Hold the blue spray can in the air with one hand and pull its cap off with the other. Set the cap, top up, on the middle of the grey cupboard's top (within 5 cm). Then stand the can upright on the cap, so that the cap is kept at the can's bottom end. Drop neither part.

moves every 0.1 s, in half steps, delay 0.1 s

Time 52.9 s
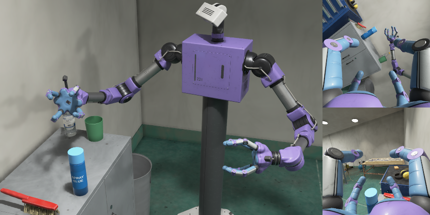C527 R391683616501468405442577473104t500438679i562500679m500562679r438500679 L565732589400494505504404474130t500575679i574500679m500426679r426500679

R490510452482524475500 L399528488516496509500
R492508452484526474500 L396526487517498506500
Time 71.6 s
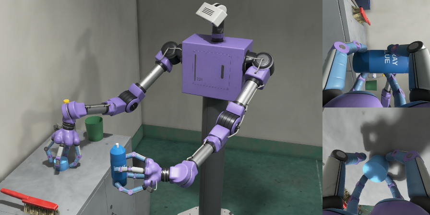C527 R374770639475594477597524492082t500450679i551500679m500551679r450500678 L454746584401500510493427432085t500554678i551504677m495449677r450494677

R500448500t500494500i507500500m500506500r494500500 Lt498477492
R507422495t500493500m500506500r493500500 Lt498477492
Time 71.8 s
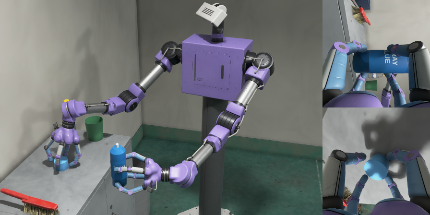C527 R374764639475594477597524492085t500448679i554500679m500552679r449500678 L454746584401500510493427432085t500554678i551504677m495449677r450494677

R516410487500498500500i504500500 Lt498477492
R536412471500492500500t500498500 L500498500t498477492
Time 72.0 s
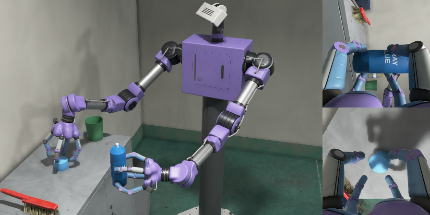C527 R376755638475594476597524493094t500443679i557500679m500556679r444500678 L454746584401500510493427432085t500554678i551504677m495449677r450494677

R554424456500488500500 Lt498477492
R565434447502488499500 Lt498477492
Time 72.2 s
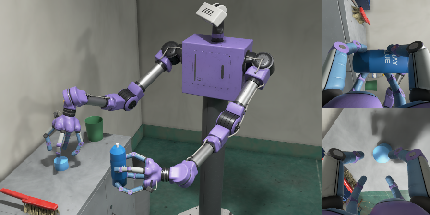C527 R381747634476594475597524497095t500443679i557500679m500557679r443500678 L454746584401500510493427432085t500554678i551504677m495449677r450494677

R569436445502486499500 Lt498477492
R571438445502486499500 Lt498477492
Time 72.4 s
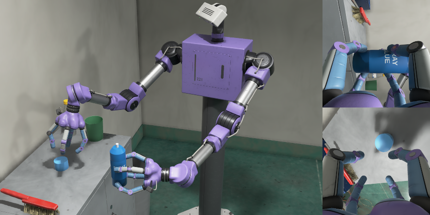C527 R390738627477594474597525503095t500443679i557500679m500557679r443500678 L454746584401500510493427432085t500554678i551504677m495449677r450494677

R570438443500486500500 Lt498477492
R570438443499486498500 Lt498477492
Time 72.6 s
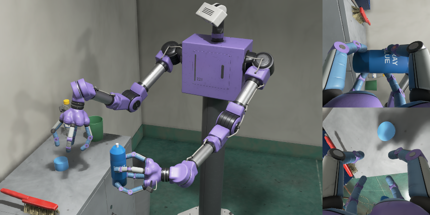C527 R396733622478594473597525507095t500443679i557500679m500557679r443500678 L454746584401500510493427432085t500554678i551504677m495449677r450494677

R569440445499486498500 Lt498477492
R569440445502486499500 Lt498477492
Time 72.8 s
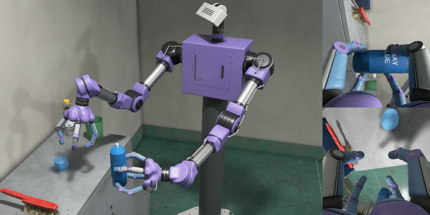C527 R404726616480594472596524512095t500443679i557500679m500557679r443500678 L454746584401500510493427432085t500554678i551504677m495449677r450494677

R571440445502486499500 Lt498477492
R571440445500486500500 Lt498477492
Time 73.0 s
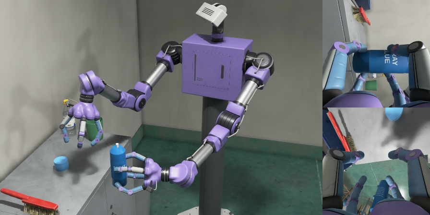C527 R411720610481594472596524517095t500443679i557500679m500557679r443500678 L454746584401500510493427432085t500554678i551504677m495449677r450494677

R569440445500486500500 Lt498477492
R569438445500488500500 Lt498477492
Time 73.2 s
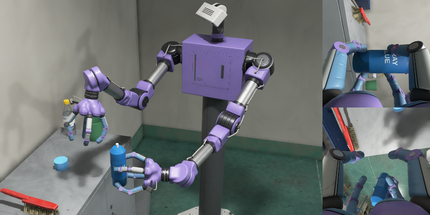C527 R419713604483594471594524522095t500443679i557500679m500557679r443500678 L454746584401500510493427432085t500554678i551504677m495449677r450494677

R571440445500488500500 Lt498477492
R576450447500486500500 Lt498477492
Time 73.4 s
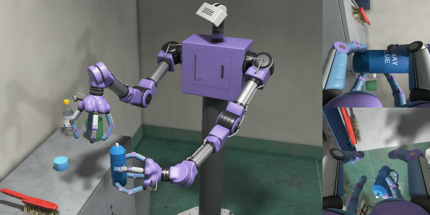C527 R427707598484594470593524526095t500443679i557500679m500557679r443500678 L454746584401500510493427432085t500554678i551504677m495449677r450494677

R582462451500484500500 Lt498477492
R586476456500484500500 Lt498477492
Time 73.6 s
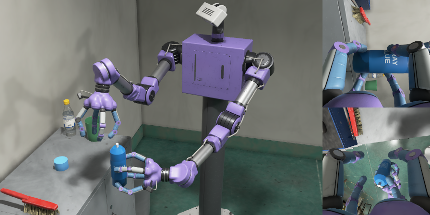C527 R436703593486594469592524532095t500443679i557500679m500557679r443500678 L454746584401500510493427432085t500554678i551504677m495449677r450494677

R586488462497486499500 Lt498477492
R574494469497488499500 Lt498477492
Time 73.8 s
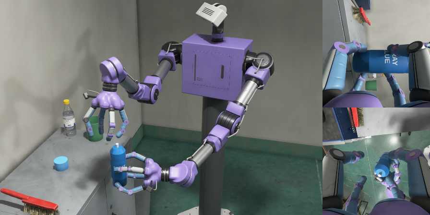C527 R447701588488594468589524537095t500443679i557500679m500557679r443500678 L454746584401500510493427432085t500554678i551504677m495449677r450494677

R558496478500490500500 Lt498477492
R534498487 Lt498477492
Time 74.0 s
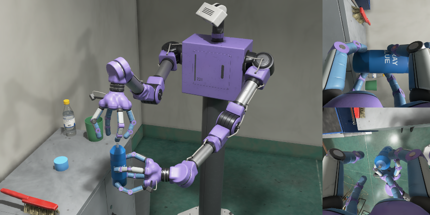C527 R452701586489594468588524540095t500443679i557500679m500557679r443500678 L454746584401500510493427432085t500554678i551504677m495449677r450494677

Lt498477492
Lt498477492
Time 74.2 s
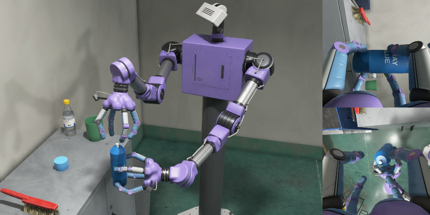C527 R453701585489594468588524540095t500443679i557500679m500557679r443500678 L454746584401500510493427432085t500554678i551504677m495449677r450494677

Lt498477492
R500502500t500504500i496500500m500496500r504500500 Lt498477492
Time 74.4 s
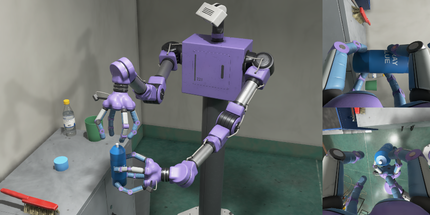C527 R453701585489594468588524540095t500443679i557500679m500557679r443500678 L454746584401500510493427432085t500554678i551504677m495449677r450494677

R500520500496500500500t500504499i494500499m500494499r506500499 Lt498477492
R499542503492500501500t500503500i497500500m500497500r503500500 Lt498477492
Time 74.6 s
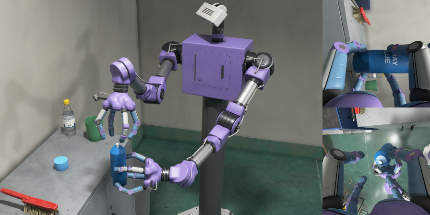C527 R453702585489594467588525540090t500446679i555500679m500555679r445500678 L454746584401500510493427432085t500554678i551504677m495449677r450494677

R501562502492500501500t500505499i493500499m500493499r507500499 Lt498477492
R500570500494500500500t500500501i501500501m500501501r499500501 Lt498477492
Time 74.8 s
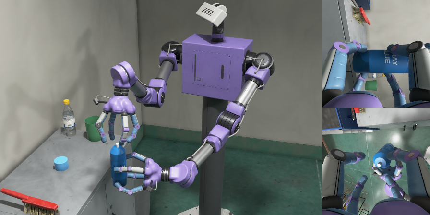C527 R453708585489592464588526539086t500447678i553500678m500552678r448500678 L454746584401500510493427432085t500554678i551504677m495449677r450494677

R500568500 Lt498477492
R500558500498500501500t500504501i495500501m500495501r504500501 Lt498477492
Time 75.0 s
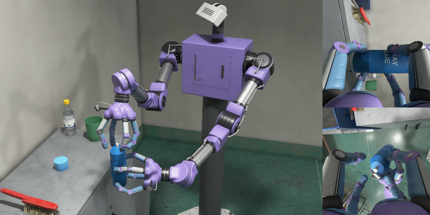C527 R453716585489592463588527539086t500447679i553500679m500552679r448500679 L454746584401500510493427432085t500554678i551504677m495449677r450494677

R500542500t500512500i488500500m500488500r511500500 Lt498477492
R501532502t500513500i487500500m500487500r512500500 Lt498477492
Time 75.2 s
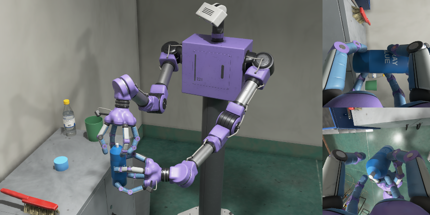C527 R453722585488592462588527539071t500455679i545500679m500545679r454500679 L454746584401500510493427432085t500554678i551504677m495449677r450494677

R501516502t500513500i487500500m500487500r512500500 Lt498477492
Rt500501499i497500499m500497499r502500499 Lt498477492
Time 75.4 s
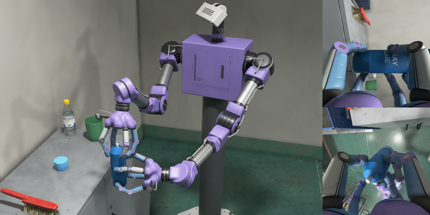C527 R453723585488592462588527539064t500459680i542500680m500542680r457500679 L454746584401500510493427432085t500554678i551504677m495449677r450494677

Rt500506496i489500495m500489495r509500496 Lt498477492
Rt500513493i481500490m500480490r518500491 Lt498477492
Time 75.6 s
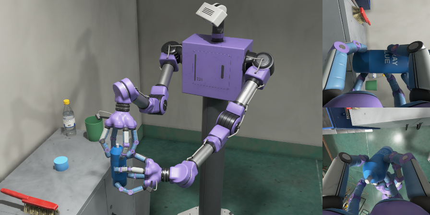C527 R453723585488592462588527539064t500458679i542500679m500542679r458500679 L454746584401500510493427432085t500554678i551504677m495449677r450494677

Rt500516493i477501490m501477490r522500491 Lt498477492
Ri478501491 Lt498477492
Rm501479491r520500492 Lt498477492
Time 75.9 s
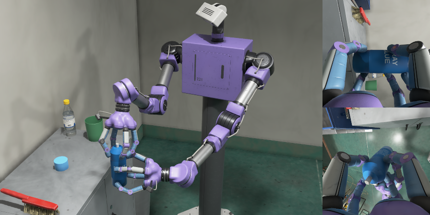C527 R453723585488592462588527539062t500459678i541500678m500541678r459500678 L454746584401500510493427432085t500554678i551504677m495449677r450494677

Lt498477492
Lt498477492
Lt498477492
Lt498477492
R501498497 Lt498477492
Lt498477492
Lt498477492
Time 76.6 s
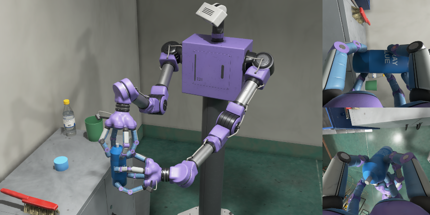C527 R453723585488592463588527539062t500459678i541500678m500541678r459500678 L454746584401500510493427432085t500554678i551504677m495449677r450494677

Lt498477492
Lt498477492
Lt499488497i484489495m506517495r517507495
Lt500499500i499500500m500501500r501500500
Lt500502500i502500500m500498500r498500500
Lt500504500i504500500m501496500r496501500
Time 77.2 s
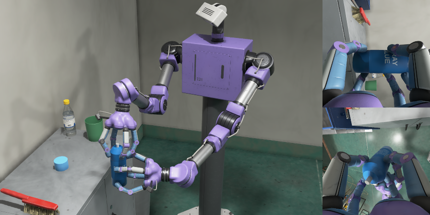C527 R453723585488592463588527539062t500459678i541500678m500541678r459500678 L454746584401500510493427432088t500556678i552505678m494448678r449492677

Lt500511500i512497500m503488500r487504500
R500498500 Lt500512500i514495501m505485501r484505501
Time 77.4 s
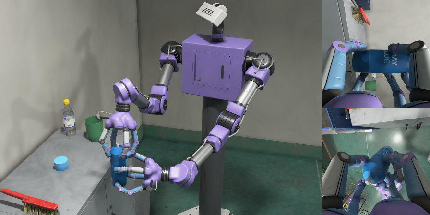C527 R453723585488592462588527539062t500459678i541500678m500541678r459500678 L454745584401500510493427432096t500560678i556505678m495444678r445494677

Lt500510500i514495501m504490501r489505501
Lt500502501i506497501r495504501
